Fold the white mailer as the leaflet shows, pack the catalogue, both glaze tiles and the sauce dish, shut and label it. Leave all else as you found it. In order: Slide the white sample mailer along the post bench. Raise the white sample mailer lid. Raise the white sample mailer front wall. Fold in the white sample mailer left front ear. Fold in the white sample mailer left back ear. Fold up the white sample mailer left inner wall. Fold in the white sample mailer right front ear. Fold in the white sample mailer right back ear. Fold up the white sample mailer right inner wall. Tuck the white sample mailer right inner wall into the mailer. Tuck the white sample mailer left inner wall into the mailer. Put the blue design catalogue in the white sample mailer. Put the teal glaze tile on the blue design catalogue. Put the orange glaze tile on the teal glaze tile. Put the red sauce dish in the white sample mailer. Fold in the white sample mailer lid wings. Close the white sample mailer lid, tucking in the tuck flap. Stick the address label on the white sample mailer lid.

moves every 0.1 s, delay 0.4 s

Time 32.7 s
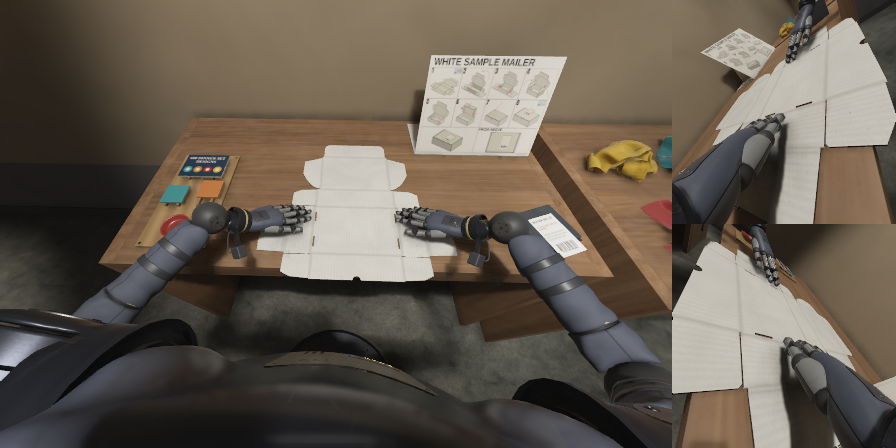C558 R565648330490599509422487561031t555604575i527644596m502655599r482646597l460621587e616603239 L456648333510599508416513447032t556396575i527355596m505343598r482354596l461380589e387606254 E508557

R469507500m505492509 L467506501i500500502
R475506499m504491510 L473505501i501499500m498510511
R486506499m503490511r500498502 L484505500i501501502
Rm502490511 Lm497511512r500504504
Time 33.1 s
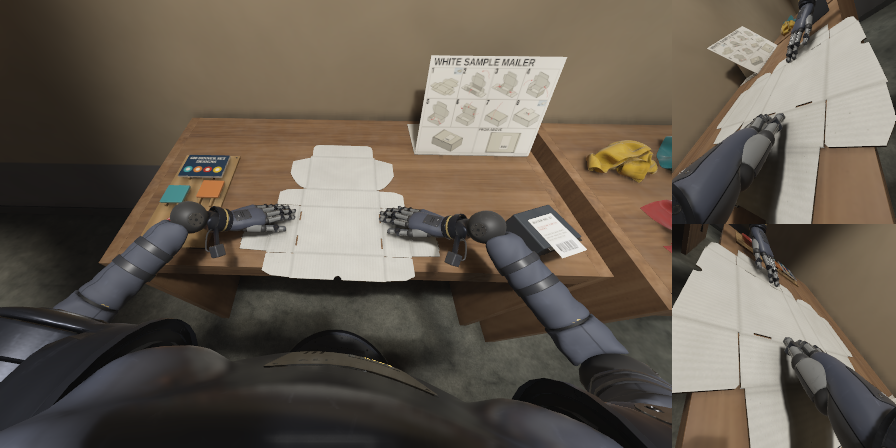C558 R552648330490599509422487561031t555604575i527644596m505655599r483644598l460622587e612607242 L444648334510599508416512447032t556396575i526356593m505343597r482354596l461380589e381601251 E508557

Rm502489512
Rm502489512l500502497 Li500501502m497512513r500505505
R497498498m501488512 L495496504496500504500i500502503
R492479496495501496500 L493475512495500507500m497513514r500505506
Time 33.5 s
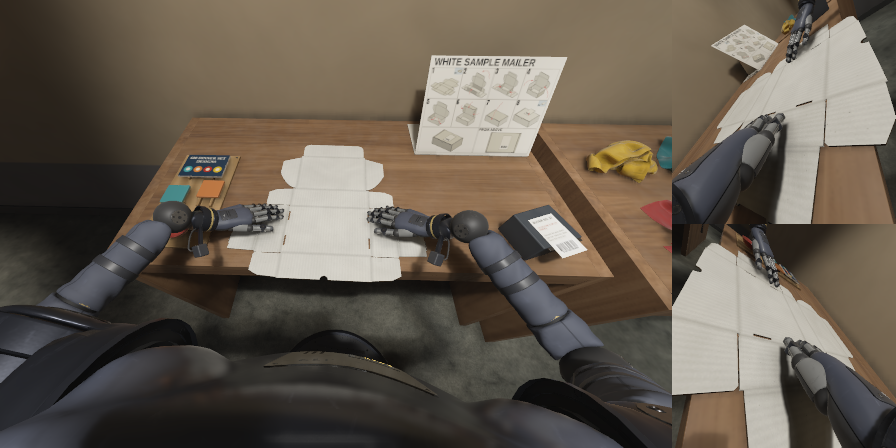C558 R544648330490599509422487561030t555604575i527644597m506655600r483644598l460622587e608610245 L436648334510599508416512447032t555396575i527355594m505343597r482354596l461380588e378597248 E508557

R482468492496503496500r500501500 L489461521493502511500i500501502m497513513r500504505e496487536
R469472487497506497500m500498502r500502498 L486462529491504517500m499504504r500498498e504489551
R461481482497508497500m498508493 L484468533490506522500i500499500m502493494r500497496e512490560
R458486482497509498500m498509491 L483473536490507524500m502491491r500496496
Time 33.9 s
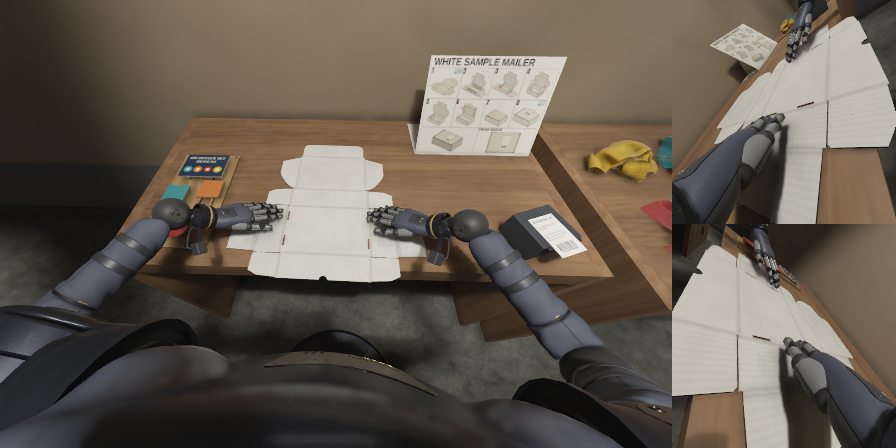C558 R544646330491599508421488561028t555604575i527643597m505651605r483643599l460622587e608610245 L435645335508600506416510447029t555396575i527357597m505347602r482357599l461380588e377596249 E508557

R459488483498509498500r500499500 L485475538490507523500i500500499m502493493r500498498
R457488482498509498500m499503496r500499500e462519511 L487475541490508524500i500498498m501497496
R452486479498510498500r499503496 L489473546489509527500i500498498
R448486478498511498500r499505494 L492473549488510529500i500499498
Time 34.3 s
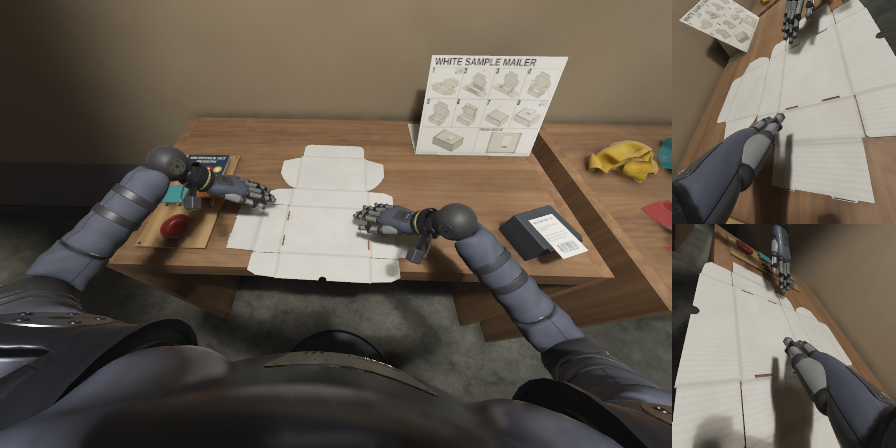C558 R531635323495600504427494568027t555604575i527643597m505649607r483643601l461622587e603612249 L428631346481598494413481454027t555396575i527356597m503351607r482357599l461379588e379591268 E508557

R449486479498510498500 L495476549488510529500i500498498
R457488482499509499500e463501521 L497480542490508525500i500500499
R476492489e484496517 L499487524495505515500i500501500
Li500501501
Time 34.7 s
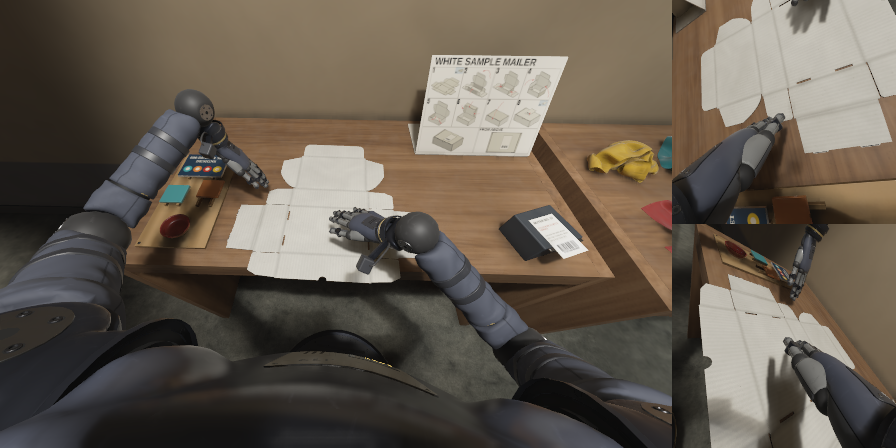C558 R511629315498600502438498579029t555604575i527643597m504653602r483640603l461622587e587619254 L421620364445582483423443470030t555396575i527356597m505347602r482355598l461379588e393585296 E508557

hold
hold
R500501500499500500500
hold
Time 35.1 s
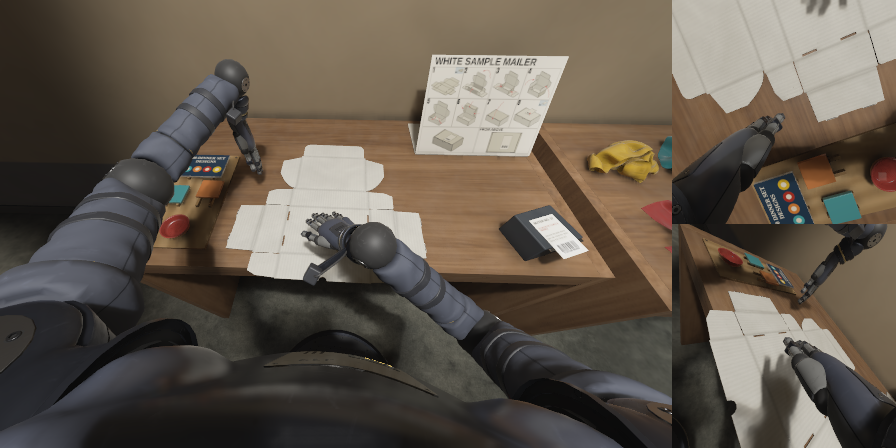C558 R497625308500600501447500585029t555604575i527643597m504653602r483642601l461622587e571621261 L418612378422560479442420485029t555396575i527357597m505347602r482355597l461379588e413573315 E508557

R500500500500500500500 L501501501
L501501501
hold
Rr500499500
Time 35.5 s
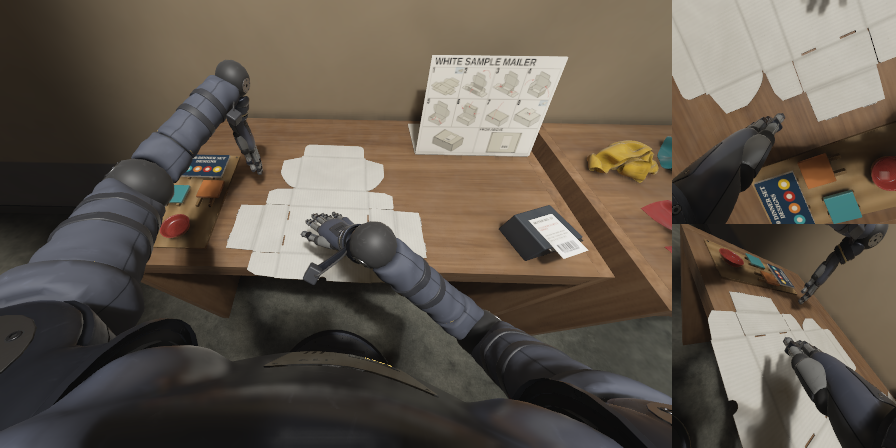C558 R497625308500600500447500585029t555604575i527643597m504653602r483642601l461622587e572621262 L419612378423560480442420485029t555396575i527357597m505347602r482355597l461379588e413573315 E508557

Rr500503496
hold
B504500494
B510500483
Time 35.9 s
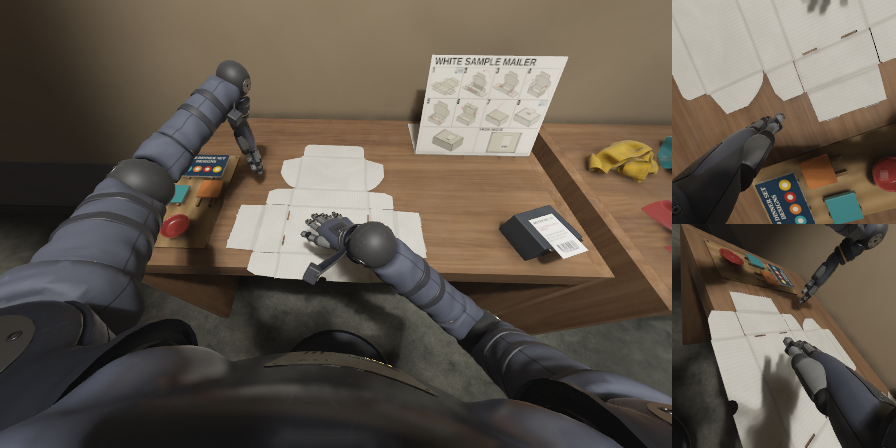C558 R497625309500600500447500585029t555604575i527643597m504653602r483642601l461622587e571621262 L419612378423560481442420485029t555396575i527357597m505347602r482355597l461379588e413573315 E508557

L501501501 B515500476
L503502502 B512500480
hold
L498498497
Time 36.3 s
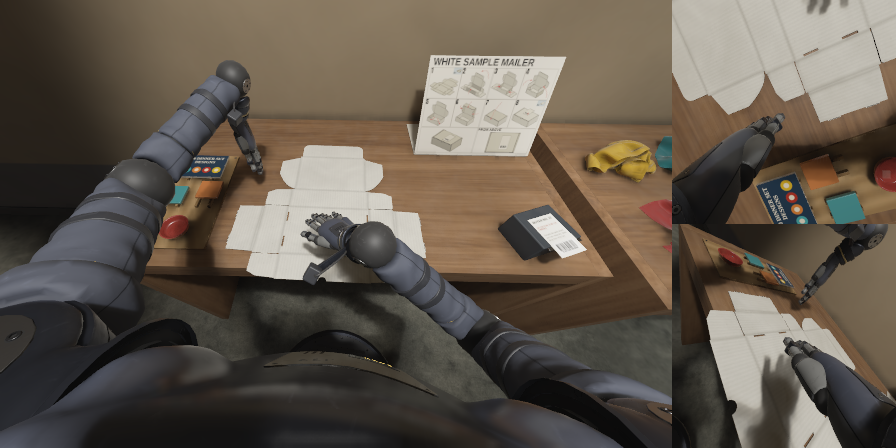C558 R497625309500600500447500585029t555604575i527643597m504653602r483642601l460622587e571621263 L419612379423560481441420485029t555396575i527357597m505347602r482355597l461379588e413573315 E508557

hold
L499499499
hold
hold
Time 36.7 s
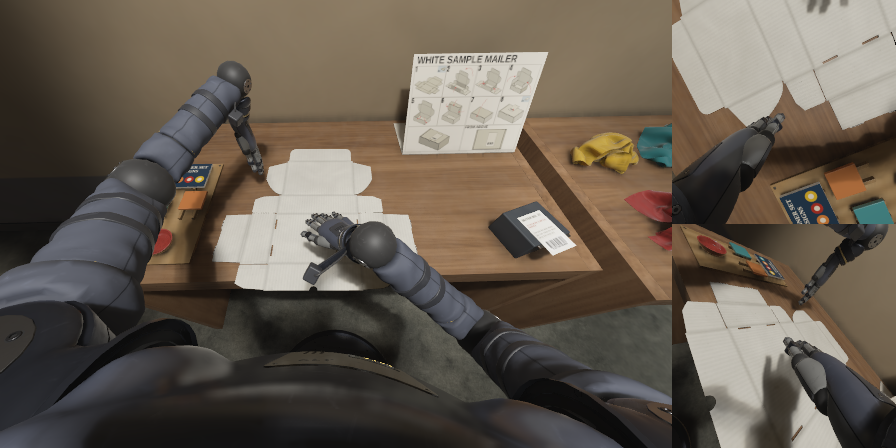C558 R496626308500600500447500585029t555604575i527643597m504653602r483642601l460622586e571621261 L419613378422560480442420486029t555396575i527357597m505347602r482355597l461379588e413573314 E508557

Rl500501499
hold
Rl500501498
Rl499502497
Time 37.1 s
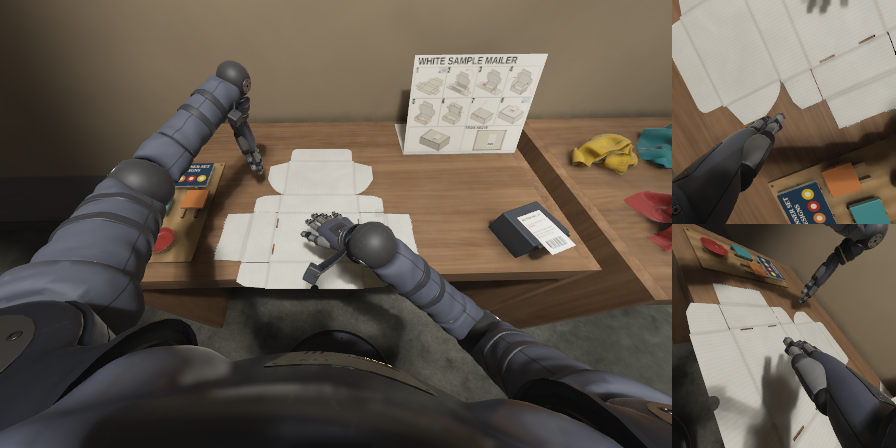C558 R497625308500600500447500585029t555604575i527643597m504653602r483642601l460622586e571621261 L419613378423560480442420485029t555396575i527357597m505347602r482355597l460379588e413573315 E508557

Rt503498501i500499502m500500501r500501498
Rt519481511i498491510m500493506
Rt521453530i496479519m500482515r501495504l501499501
Rt500425543i495471521m500467519r503481513l505493508
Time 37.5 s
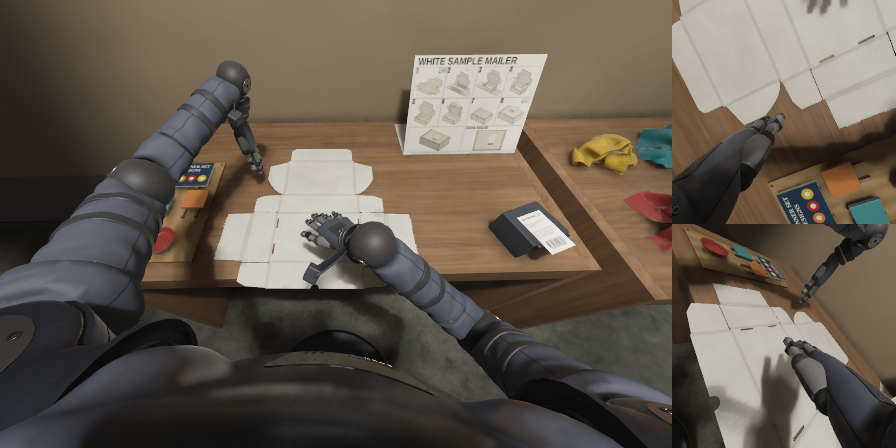C558 R497625309500600500447500585029t555604575i527643597m504653602r483642601l461622586e571621262 L419612378423560481442420485029t555396575i527357597m505347602r482355597l461379588e413573315 E508557

Rt456411539i496473516m500469514r504474515l509486514
Rt445430521i498482509m500472509r503477511l510486512
Rt459460504r501487505
Rt482482497r501492502l503495504
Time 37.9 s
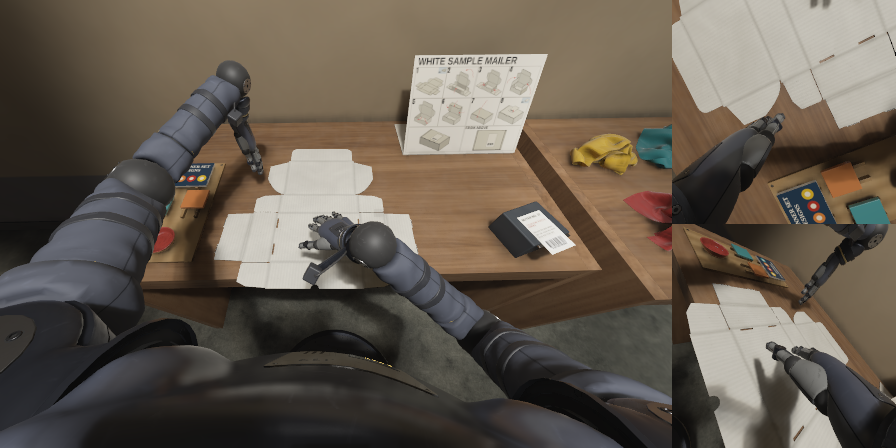C558 R497625309500600500447500585045t577574594i524629612m504641613r484637607l461621588e571621262 L419612378423560481442420485029t555396575i527357597m505347602r482355597l461379588e413573315 E508557

Rt490493498m500498500
R500509500499500500500t493509500i500492501m500491499r500489501l501493504 L499502500
R500525501498500499500i500488501m500488500r500487500l501491505 L498507500
R500533501t499512500i500488500m500488500r500487500 L498508500
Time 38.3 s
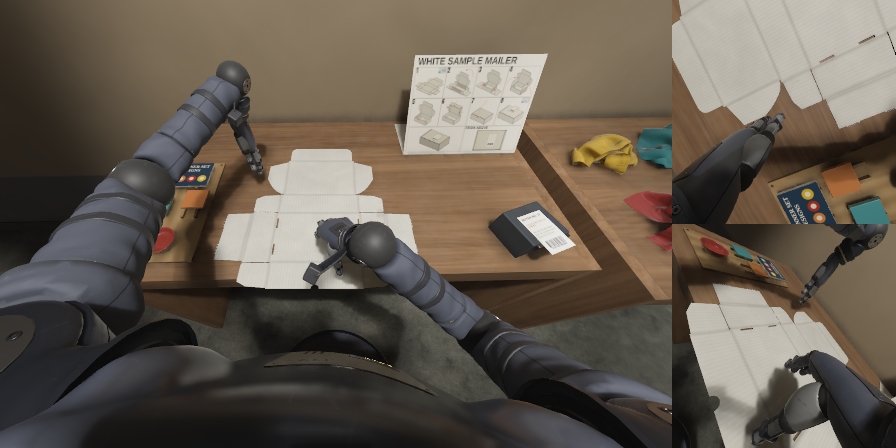C558 R497625309500600500447500585096t523493625i521606624m504607626r487610621l471606601e571621262 L419612378423560481442420485029t555396575i527357597m505347602r482355597l461379588e413573315 E508557

R499528501499500499500t500504500i500496500m500495500r500495500l500494503
R500521500t500503500i500497500m500496500r500497500
R500518499m500498500
R501520498m500499501r500498500
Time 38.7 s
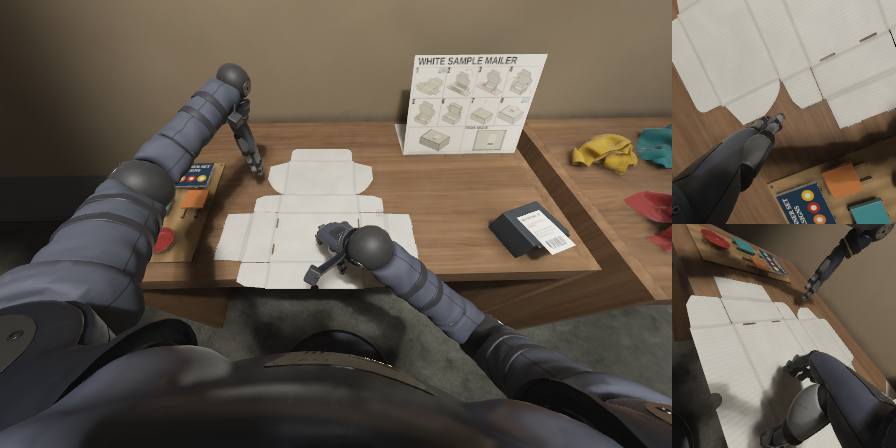C558 R497632309501600498447502585082t515499624i521595625m504597625r488596621l472598606e572622260 L418614378423560480442420485029t555396575i527357597m505347602r482355597l460379588e413574315 E508557

hold
R502520498m500499502
Ri501499501
Rt501503501
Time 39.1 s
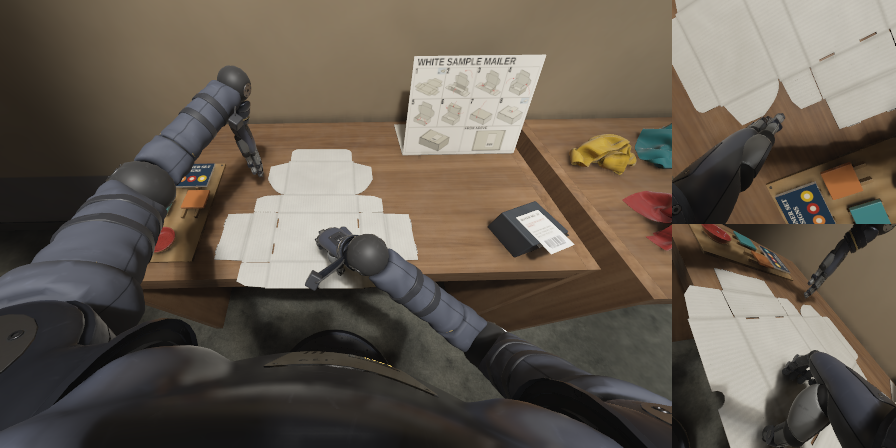C558 R496637310500600500447500585075t515502624i520592625m504591624r488592621l472593608e574623257 L418614379423560481442420485029t555396575i527357597m505347602r482355597l461379588e413574316 E508557

Rt501504501
hold
Rt501504501m501500502 L498501503
Rt501505501i502499500
Rm501501502
Rt501503501i501500500m500500502
Rt500507500i500498500m500499501
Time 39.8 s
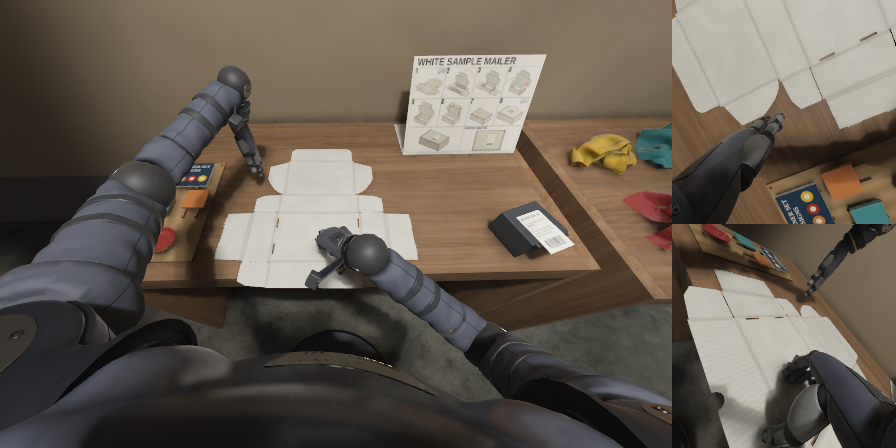C558 R496637310499600500447499585074t514501624i520591626m504590625r488591621l472593608e574623257 L418615379423560481442420485029t555396575i527357597m505347602r482355597l461379588e413574316 E508557

Rt501510500i500496500m500498500 L500502503
Rt501511500 L500508503500500499500
Rt501510501m500498501 L501515503500500498500
Rt501508501i500496501m500498501 L501519503500500497500
Rt501506501i500497501m500499501 L501519504500500496500
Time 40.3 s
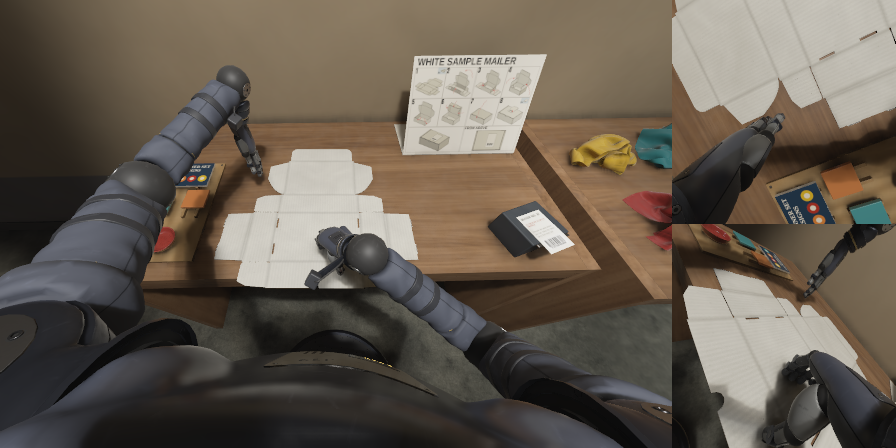C558 R496637310500600500447500585074t514501624i521591625m504590624r488591621l472593608e574623257 L418615379423560481442420485029t555396575i527357597m505347602r482355597l461379588e413574316 E508557

L502514503500500495500
Rt501505500i501498500 L504508503501500495500
Rt501504500i501498500 L505508503501501495500
L504509503501501494500
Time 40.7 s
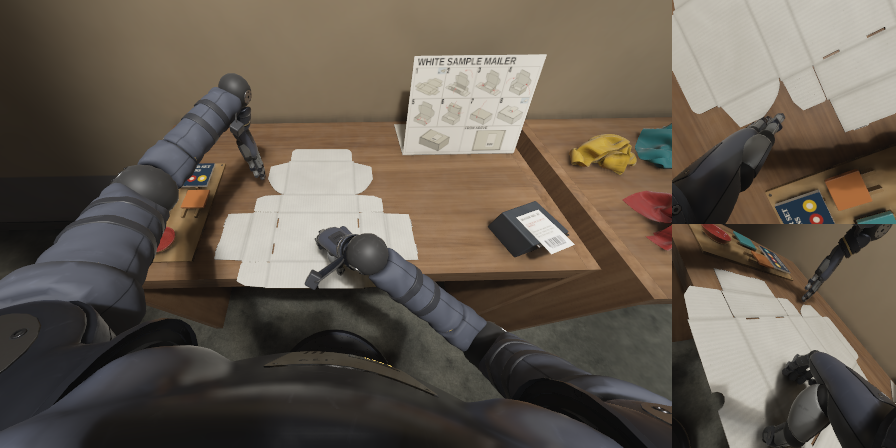C558 R496637310500600500447500585074t514501624i520591625m503591624r488591621l472593608e574623257 L418620379425563481439422485029t555396575i527357597m505347602r482355597l461379588e414576316 E508557

Rt501503501i501499501 L497515501503500486500m499497497
L488523499504500477500m499494494
L484527498506500473500
Rm501499501 L486530498506500472500m499493493
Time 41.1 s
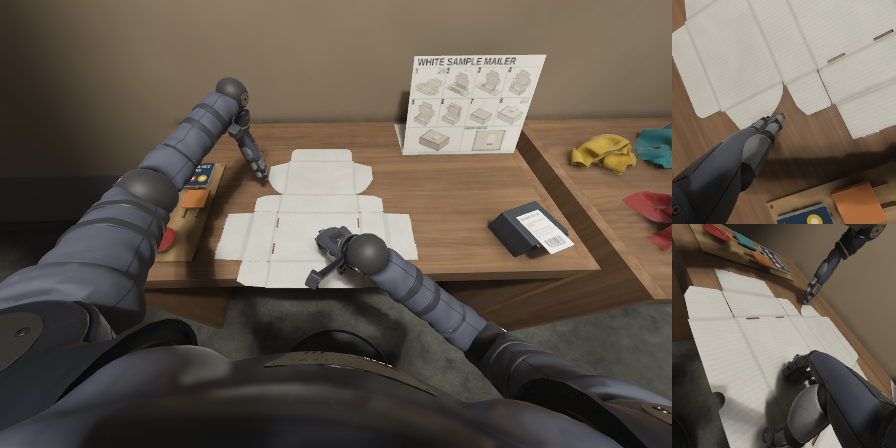C558 R496637310500600500447500585075t514501624i520591625m503591624r488591621l472593608e574623257 L420623380430569483433428483028t555396575i527357597m505351606r482355597l461379588e413577315 E508557

Ri501499500 L491531499506500472500m499494493l500498497
L494531500506500473500m499494493
L497529501506501474500m499493492
L501525502506501475500m499491490
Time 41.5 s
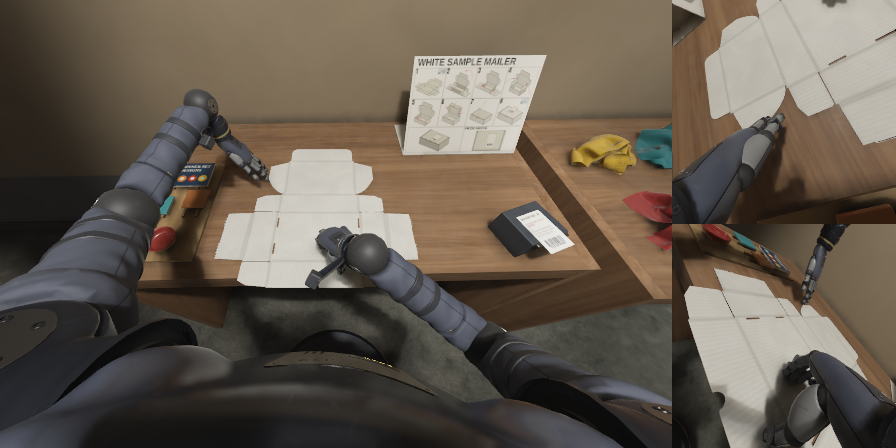C558 R496637311500600500447500585074t514501624i520591625m503591624r488591621l472593608e574623258 L416631379458590489413456478027t555396575i527357597m505351607r482355597l460379588e404582308 E508557

L507515503504500483500m499492490
L510504504m500493491
L507498504500501499500m501495493
hold
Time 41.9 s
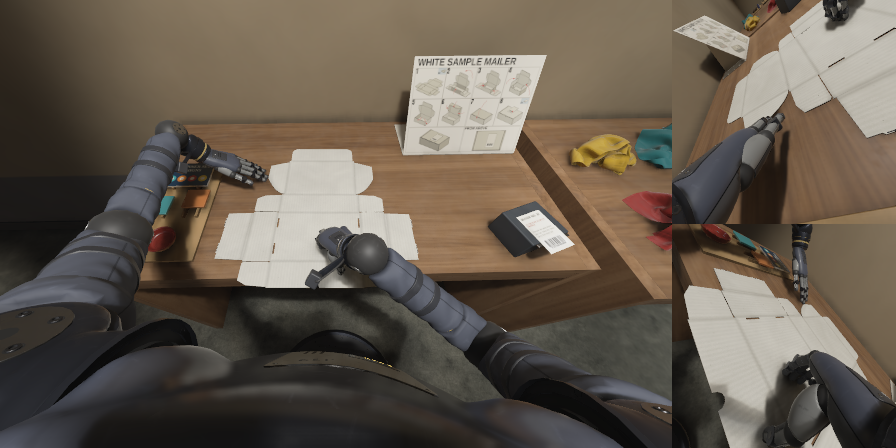C558 R496637311500600500447500585075t514501624i520591625m503590624r488591621l472593608e574623258 L415642379498600499403498476028t555396575i527357597m504349605r482355597l461379588e400589300 E508557

Lm501496494
Lm501497495
L501501502501500499500m502498497
L507503504505499494500m502499498
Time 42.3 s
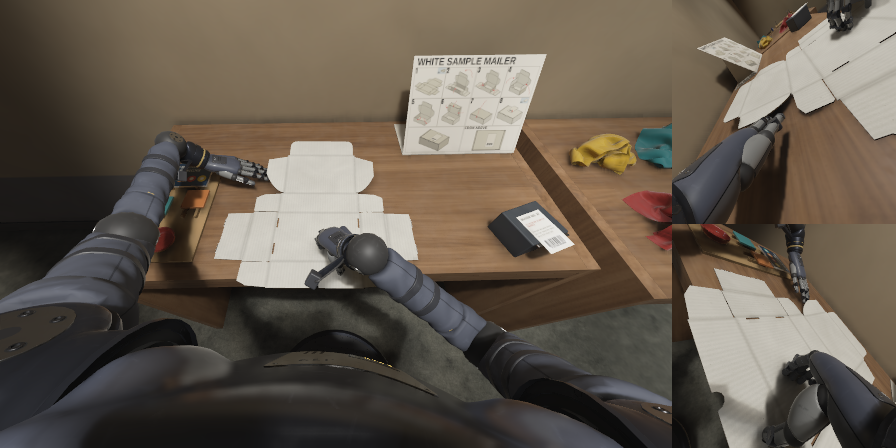C558 R496637310500600500447500585075t515501624i521591625m504590624r488591621l472593608e574623257 L417644379508600502403509476031t555396575i527357597m503343598r482355597l461379588e401590300 E508557

L514505506511499489500
L519506507517498486500m501499497
L520505507520497486500m501499497l499498497
L521501507519496492500m500499497
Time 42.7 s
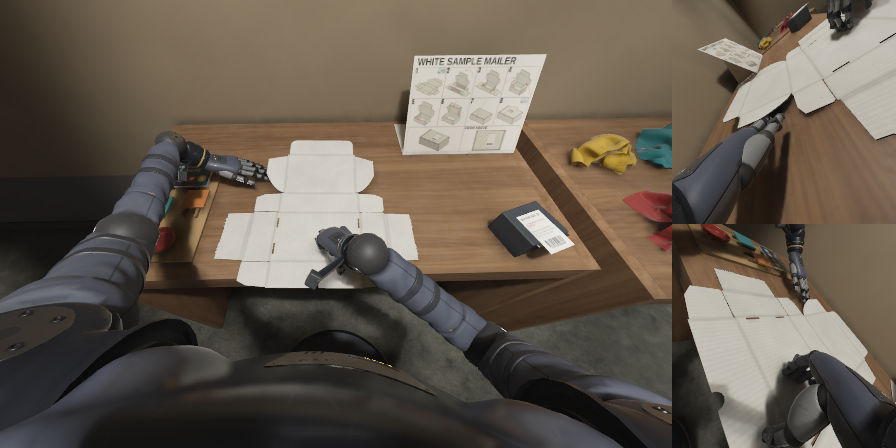C558 R496637310500600500447500585075t515501624i521591625m504590624r488591621l472593608e574623257 L418644379510599503404510476032t555396575i527357597m504342597r482355597l461379588e401590300 E508557

L522498508516496499500m500499498
L523497509514497502500i500498497m499500499
L524497510512498502500m500498497
L525497510505501501500i501497497m500497494
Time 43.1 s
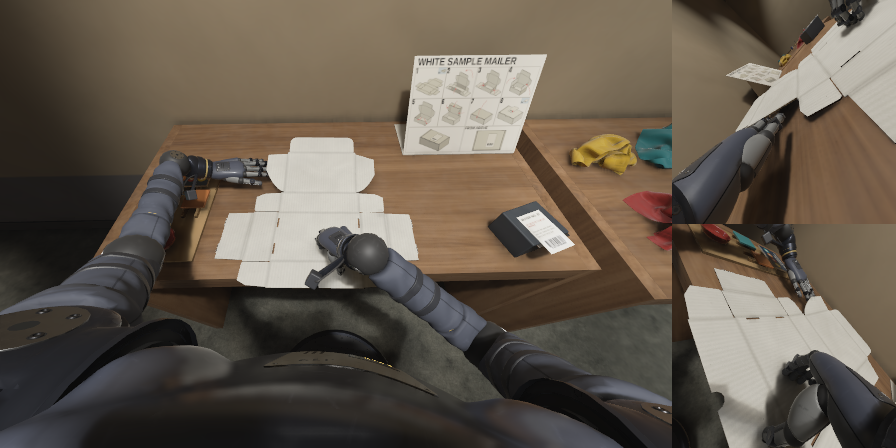C558 R496637310500600500447500585075t515501624i520591625m504590624r488591621l472593608e574623257 L426646383527592528409534478029t555396575i526358599m505345601r482355597l461379588e402599293 E508557

L528498509496504499500m500497496
L534500503486509498500i501497497m500498498
L538501495478513498500i501497497m500498498
L537496486475515497500m500498497
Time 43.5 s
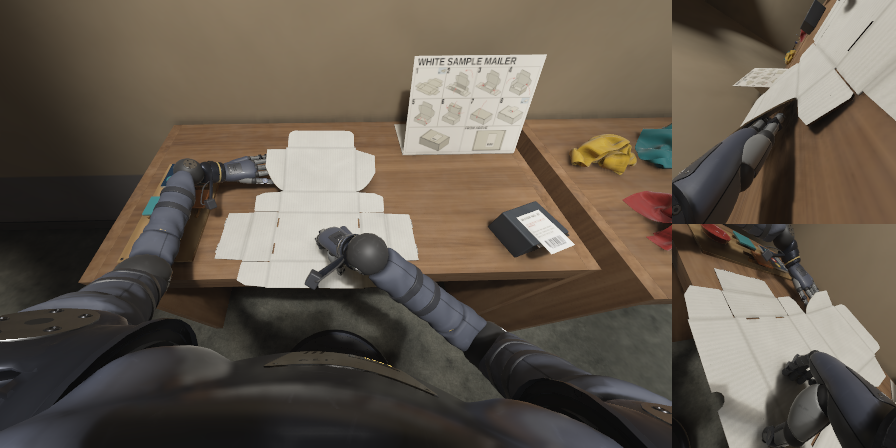C558 R496637310500600500447500585075t515501624i520591625m504590624r488591621l472593608e574623257 L435644387524586546409536481028t555396575i526358598m505348604r482355597l460379588e404606286 E508557

L533491477476515495500m500498498
L524488470483512496500i500499498
L515487466490509498500t501500499i500499499e489507487
L507490462m499500500
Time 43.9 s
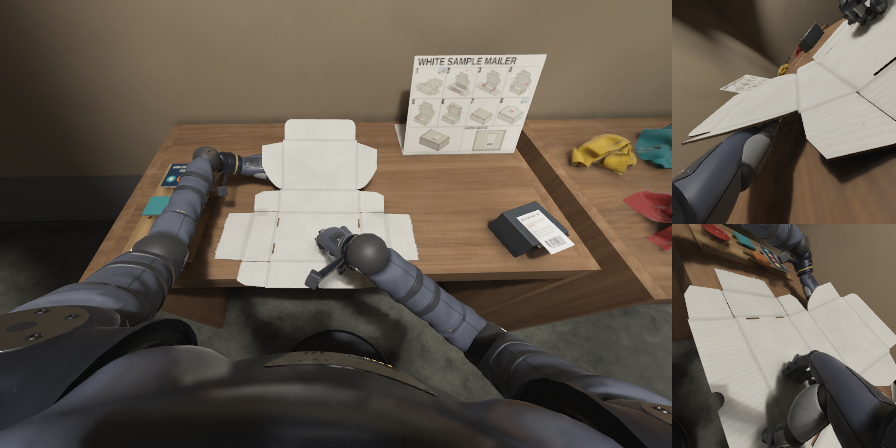C558 R496637310500600500447500585075t515501624i520591625m504590624r488591621l472593608e574623257 L450644385532592522407535486031t555396575i527355596m505346602r482355597l460379588e411603296 E508557

L504495460498502500500t506501498m500501501
L502502460498502500500m500501501
L501507463496502500500t508502499m500501501
L500511468496502500500t509503500m500501501
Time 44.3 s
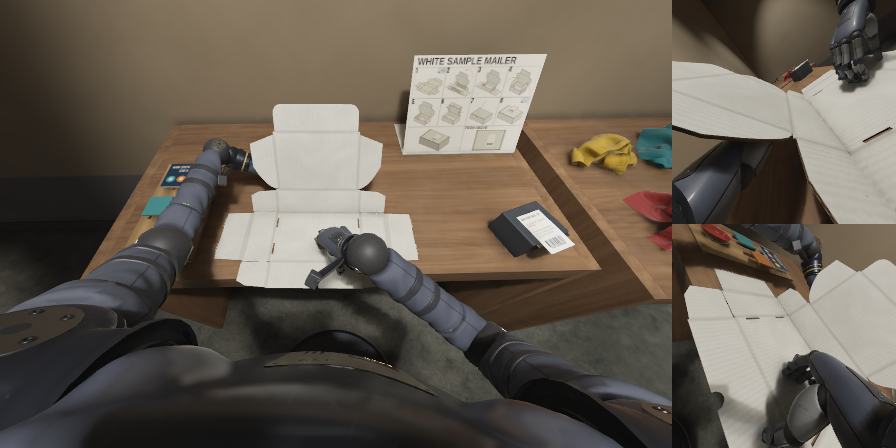C558 R496637310500600500447500585075t515501624i521591625m504590624r488591621l472593608e574623257 L459638371538593496408537493030t550395575i527355596m505345600r482355597l460379588e413601299 E508557

L500514473496502499500t509504500
L500516478496502499500t508504501
L500516481496502500500
L499511488498502500500t506503501
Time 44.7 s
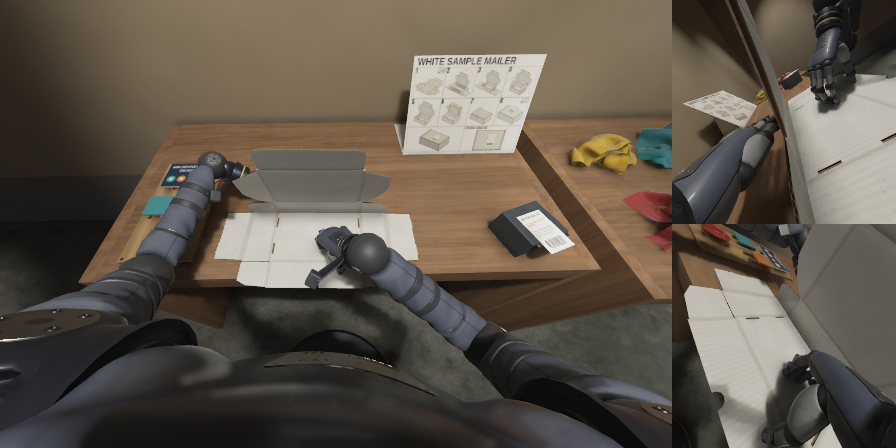C558 R496637310500600500447500585075t515501624i521591625m504590624r488591621l472593608e574623257 L460638354537592491407537493029t552394573i527354595m504346601r482355597l460379588e404607286 E508557

Lt509504500
Lt512505501
hold
Lt514506502
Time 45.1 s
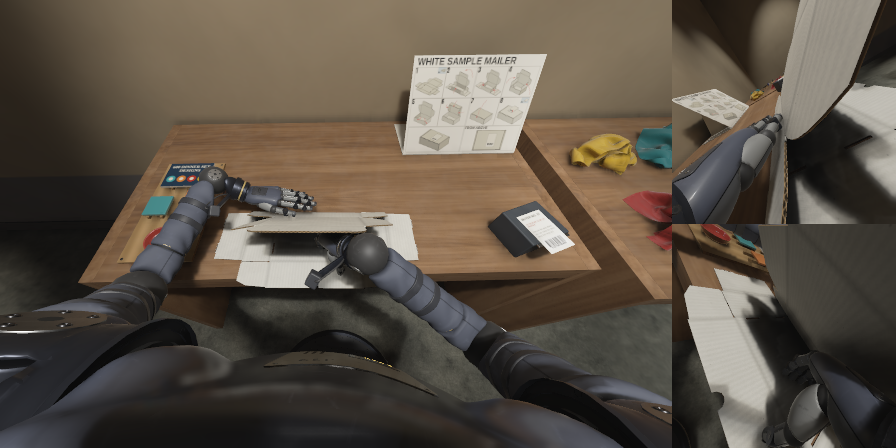C558 R496637310500600500447500585075t515501624i521591625m504590624r488591621l472593608e574623257 L460644344538591485408537492029t551394574i527354595m504347602r482355597l460379588e402610278 E508557

hold
Lt514506502
Lt515507502
hold
Lt516507501
L500503502
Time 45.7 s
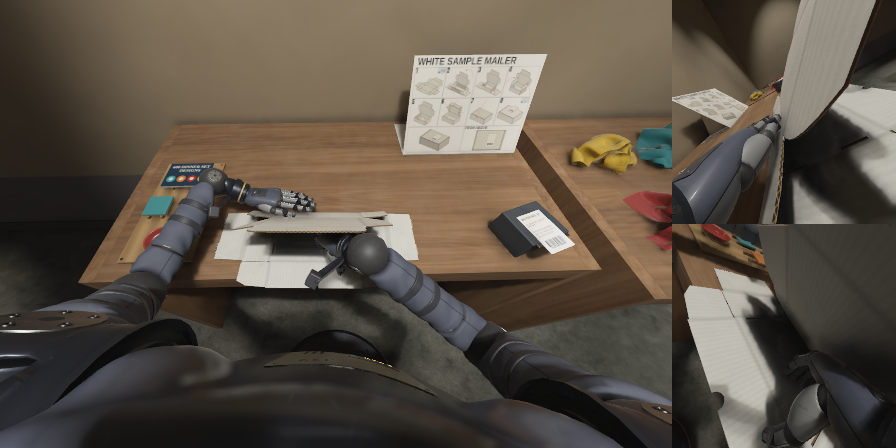C558 R496637310500600500447500585075t515501624i521591625m504590624r488591621l472593608e574623257 L460644344539591484408538492029t550394574i527354595m504347602r482355597l460379588e402610278 E508557

L498493520505500501500t516508501
L495481541509498501500t517508501
L490482556511496501500t512507500
L486492559510495501500t505503500
L477500552508495502500t500501501l500498497
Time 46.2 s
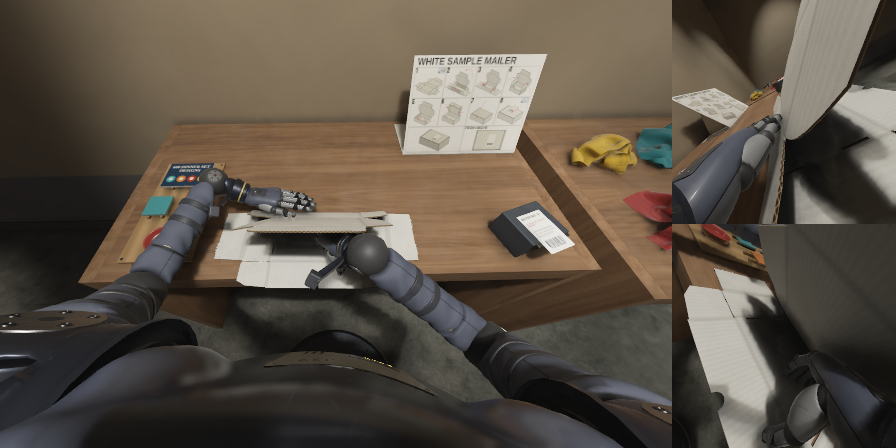C558 R496637310500600500447500585075t515501624i521591625m504590624r488591621l472593608e574623257 L460644344538591484408538492029t552395574i527354595m504347602r482355597l460379588e402610278 E508557

L468501542506495502500t493496500
L455500527503495503500t489494500
R502518498 L444499515501495504500t490494500
R505503503498497498500 L438497509500495505500
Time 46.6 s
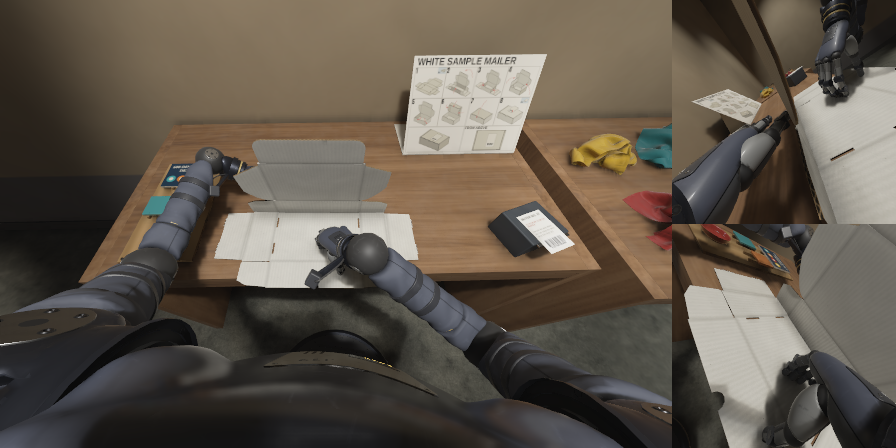C558 R496637310500600500447500585075t515501624i521591625m504591624r488591621l472593608e574623257 L457637364538593497408537492037t568403575i527354595m504347602r482355597l460379587e407604291 E508557

R509485509498494498500 L438496507499495505500t496498500
R516471523499490499500t500501500m500500501 L441493500499494506500t498499500
R520466532500486501500t500499500 L446489491498492508500t500500499
R521471532501485501500 L456485479497490509500t499500500e465496470
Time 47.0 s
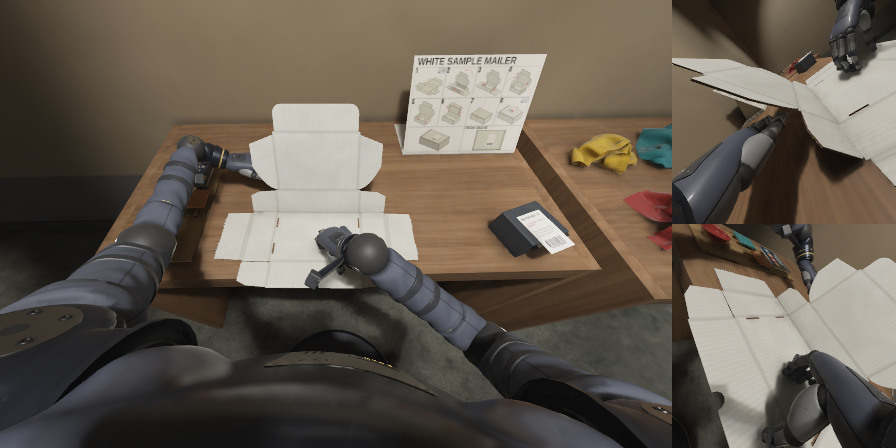C558 R496637310500600500447500585075t515501624i521591625m504590624r488591621l472593608e574623257 L438637377534594504407534487032t559398575i527354595m504347602r482355597l461379588e405596298 E508557

R518476528501487501500 L468481470497489510500
R515480525501489501500 L475480464496488511500
R509488516501493501500 L475476459495487511500
R504496506 L474473454495485512500t501500500
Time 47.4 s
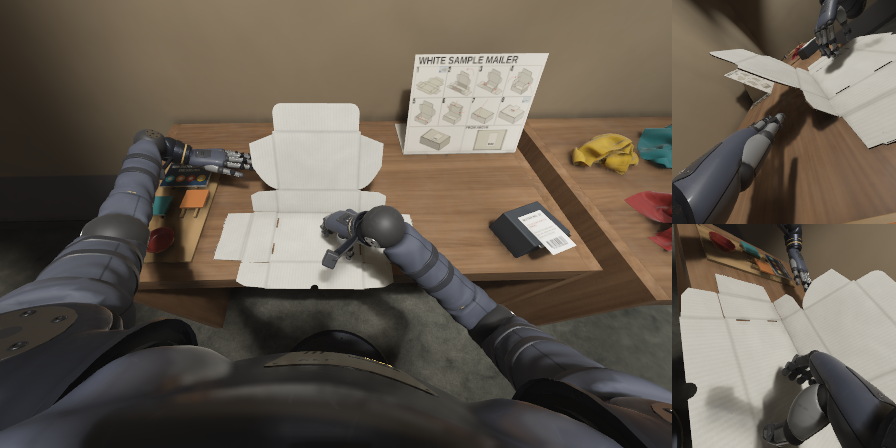C558 R502627318501600499436502576072t515504625i521590625m504591625r488591621l472593608e578617266 L413634376525597505406526478031t556396575i527354595m504347602r482355597l461379588e397589296 E508557

L481478464497489510500
L493490482498495505500
hold
L500502502
